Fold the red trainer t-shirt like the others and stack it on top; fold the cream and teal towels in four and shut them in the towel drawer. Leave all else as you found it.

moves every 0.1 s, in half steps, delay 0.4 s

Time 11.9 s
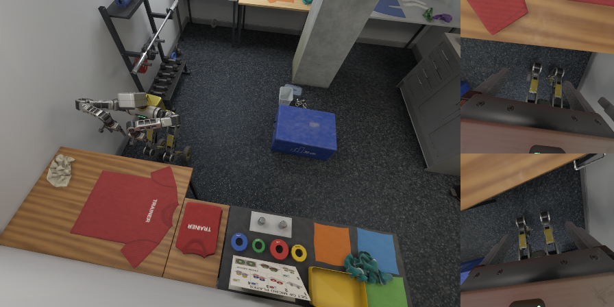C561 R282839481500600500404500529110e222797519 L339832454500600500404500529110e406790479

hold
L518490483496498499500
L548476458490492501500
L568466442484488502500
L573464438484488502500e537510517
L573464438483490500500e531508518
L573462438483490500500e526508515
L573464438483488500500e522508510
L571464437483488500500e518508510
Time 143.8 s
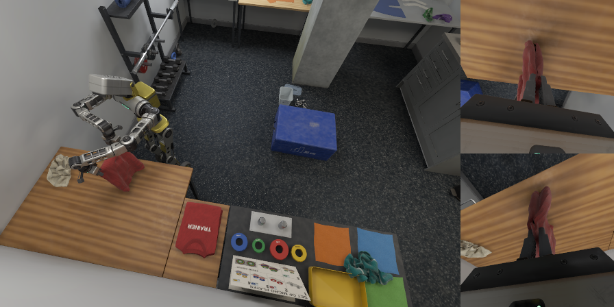C561 R308810429499598482595495470008e251766481 L293810381508599510405505529009e348767415

R488450507502496504500 L494450506501498503500
R487454508502496504500e503464514 L494454506501496503500
R482470509501492506500e492466519 L496470507501490503500
R473486511501486506500e481480518 L497488508502486504500
R471496512502484504500 L498496506501484506500
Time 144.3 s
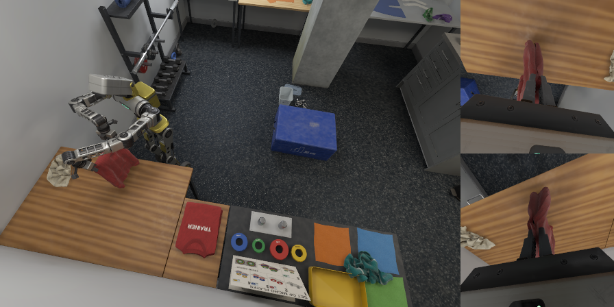C561 R305795431497598483596498474008e251757484 L291795383504599511404501527009e344760418

R469496510502484504500 L497496505501484506500
R471496512501484506500 L497494508501484506500
R468496512499484504500 L499494509502484504500
R469496510499484504500 L500496507501482503500
R469496510501482506500 L497496508499482504500
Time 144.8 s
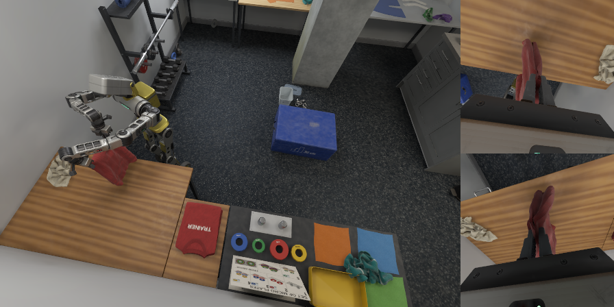C561 R299789434495598483598502482008e248753487 L290789384500599512402498518008e345758419

R470494509501482506500e478490519 L497494508499484504500
R470494509501484506500e479482524 L499494509501484506500
R469494510499484504500e480486523 L498496511501484506500
R472496510499484504500 L498496511499484504500
R470494509499484504500 L498494511499484504500
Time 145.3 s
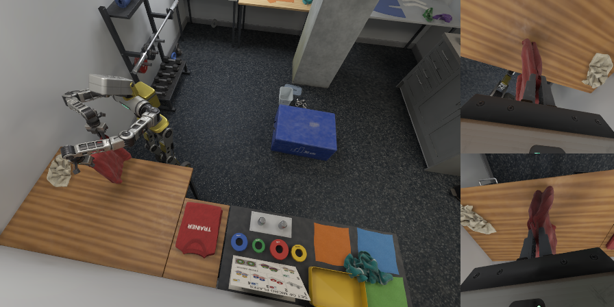C561 R290788437493598483600507499008e240752492 L290788386493599512400493501008e351758417

R469494506499484504500 L498494511499484504500
R469496506499484504500 L499494512499484504500e523492498
R471496507501482506500 L497496512499482504500
R471496507499482504500 L498496513499482504500
R469496506499484504500 L498496513499484504500
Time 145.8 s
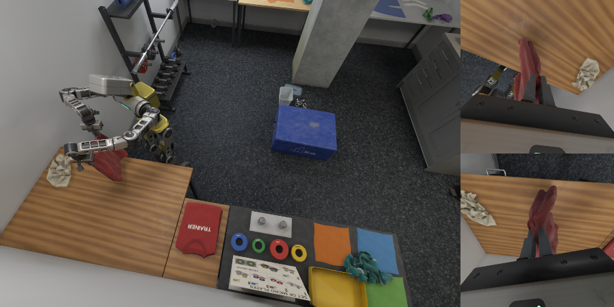C561 R282787439491598481598511514008e234751497 L289787389487599510402489486008e356758416

R469494506499484504500 L497494512499484504500
R471494504498484506500 L497494512499484504500
R471498504498484506500 L498496513499484504500
R471500504499484504500 L498498513498484506500
R471500504498482503500 L497500515497484505500
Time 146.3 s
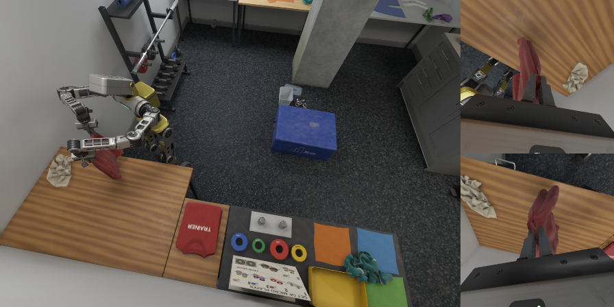C561 R274786441491597479595515527008e230752500 L288786392482598507405485473008e360757415

R471498504498482503500 L497500515498484503500
R472498503498484503500 L497500515498482503500
R472500503498484506500 L496500517499482504500
R472500503498484506500 L496500517499484504500
R470500502498482503500 L496498517498484503500
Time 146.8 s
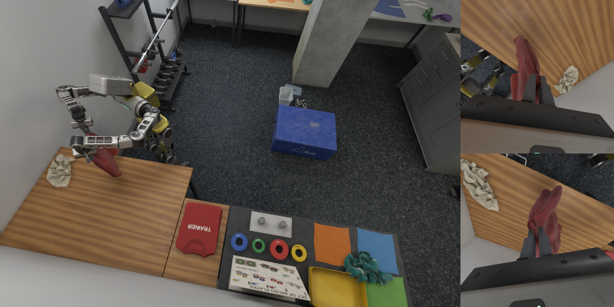C561 R266785442490597476589520541008e224753505 L288785396477597503411480459008e365757415

R461500500497476505500 L493498524497476505500
R450500503496470507500 L490500532496470507500
R446498502493468507500 L490500537493468507500
R445498499493468507500 L489500538493468507500
R449500497493468507500 L486500539494468506500
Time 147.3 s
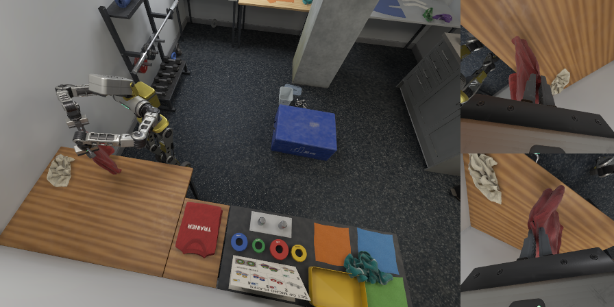C561 R257785443490596472579524556008e218756511 L286785401473596496420476445008e369756415

R455500496494470506500 L485498536494470506500
R471500497497480505500 L492498523497480505500
hold
hold
R502500501500500500500
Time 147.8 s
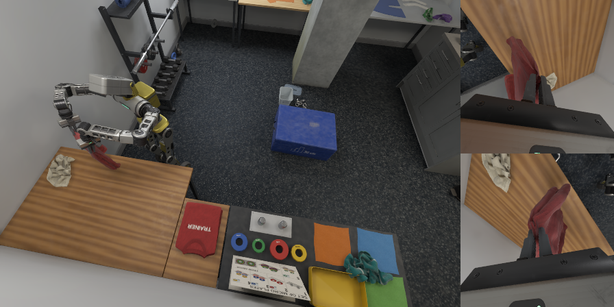C561 R244785442493593464561532573008e213761519 L284785410471594483439468427008e369753416

R499500502
hold
hold
hold
hold
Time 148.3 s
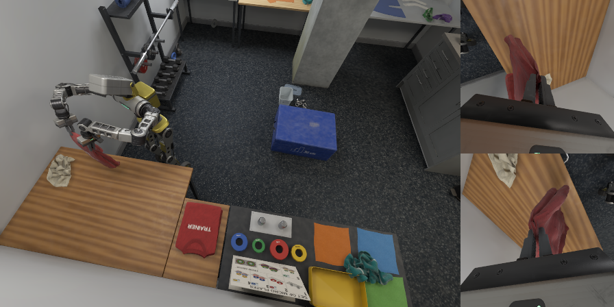C561 R241785442495593462554534577008e211762521 L283785413470593479446466423008e368752417

hold
hold
B500500501
B500500505
B500500511
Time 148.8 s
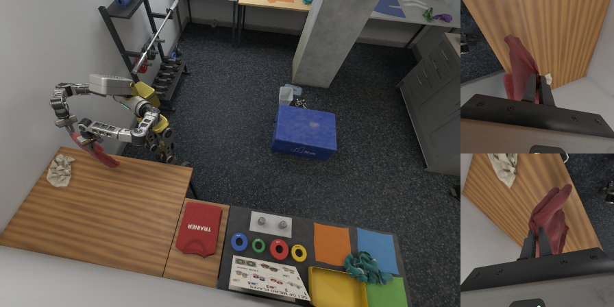C561 R241785442495593462554534577008e211762521 L282785413470593479446466423008e368752417

B500500516
B500500522
L502500501500498500500 B500500527
R503500499 B500500533
B500500538
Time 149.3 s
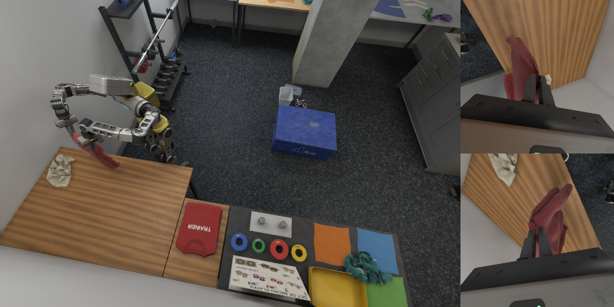C561 R242785441495593462553534578008e211762519 L284785412471593479447466422008e370752417

L501500498 B500500543
B500500547
R500498500 B500500552
B500500557
B500500561
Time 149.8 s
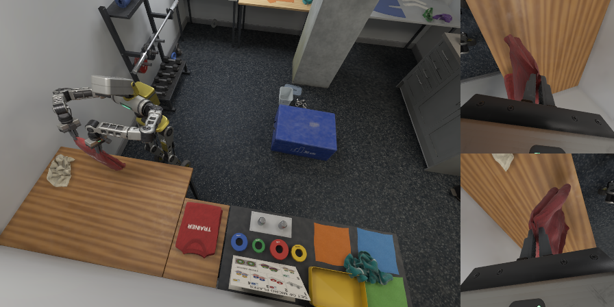C561 R254785430500593462542534584008e214762502 L299785408474593475458466416008e385752424

R503500499500498500500 L503500499 B500500564
B500500568
R500500500 L502498501 B500500571
B500500574
B500500577
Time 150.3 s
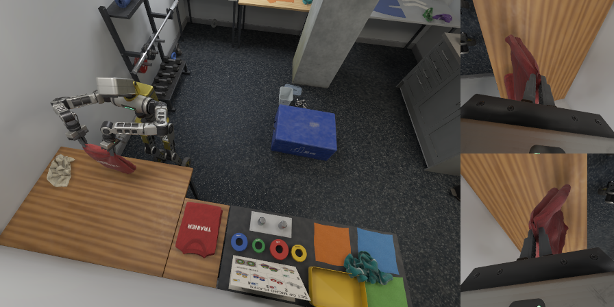C561 R273785418507593463526534590008e220762482 L322785404479593471475466410008e402752435

B500500580
B500500581
B500500583
B500500584
B500500585
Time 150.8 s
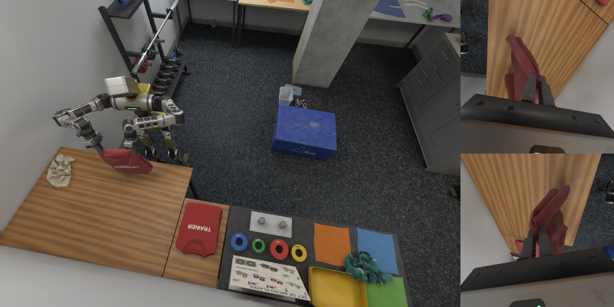C561 R305785406517593466500534594008e236762454 L356785406488593466500466406008e425752458

B500500585
B500500586
B500500586
B500500585
B500500584
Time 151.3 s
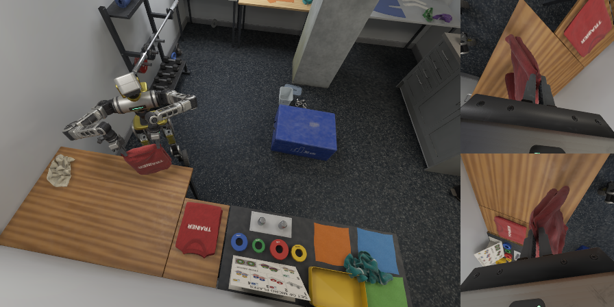C561 R348785405528593474468534588008e270762424 L396785423500593464532466412008e443752499

B500500582
B500500581
B500500579
B500500576
B500500573
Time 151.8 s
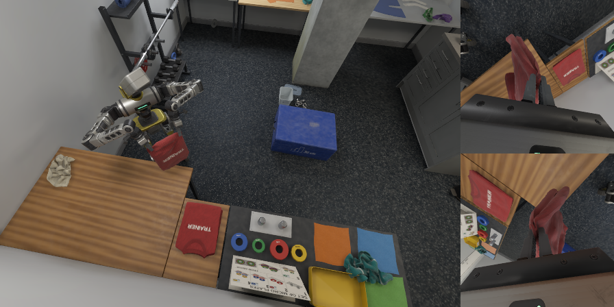C561 R383785415534593484444534575008e299762412 L423785446510593465556466425008e447752529

B500500571
B500500568
B500500564
B500500559
B500500555
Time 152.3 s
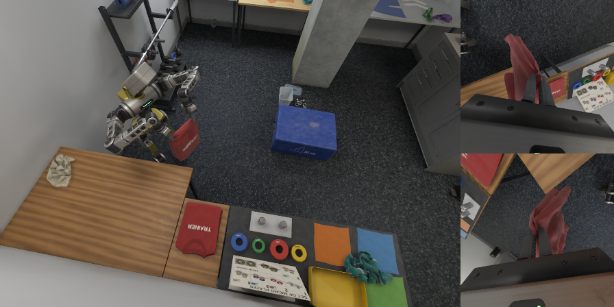C561 R416785438537593495423534553008e340762409 L444785480521593470577466447008e439752569

B500500551
B500500547
B500500542
L499500497 B500500537
Le496492499 B500500531
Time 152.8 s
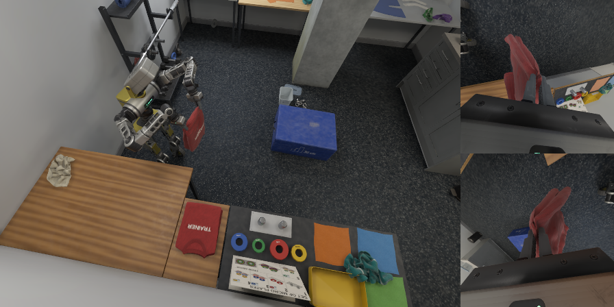C561 R434785460538593504412534534008e366762414 L452785507527593476587466466008e427752592

R498500499 B500500526
B500500521
R498498499 B500500515
R499498497500500500500 B500500509
B500500504
